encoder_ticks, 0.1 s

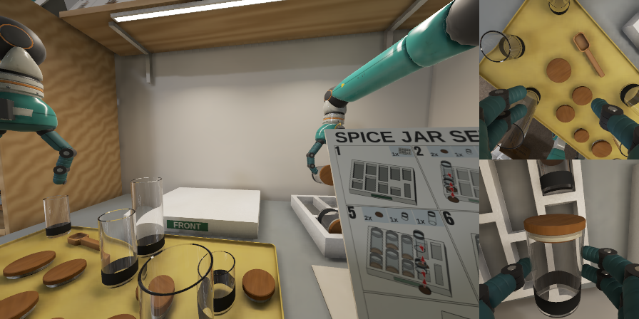R joints 124 60 -116 45 -47 81 111, 651 -357 161, -2 15 -99, 32 94 13, 51, tips 0 -37 145, 12 31 146, -12 30 147. L joints 113 84 -82 96 -78 88 -29, 527 333 179, 0 2 -100, 40 -92 -2, 72, tips 0 45 146, 12 -44 147, -12 -44 147. Torso joints 395. Base. Camera 188 -13 237, 99 -14 -8, -14 -99 0
3455,2731,729,2556,1516,2974,3309,51,0,-37,145,12,31,146,-12,30,147,3329,2999,1121,3143,1160,3054,1719,72,0,45,146,12,-44,147,-12,-44,147,395,0,0,2048

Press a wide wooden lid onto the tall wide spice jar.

3418,2725,720,2527,1465,2904,3230,37,0,3,130,12,-4,134,-12,-3,134,3325,3003,1120,3141,1156,3051,1713,72,0,45,146,12,-44,147,-12,-45,147,395,0,0,2048
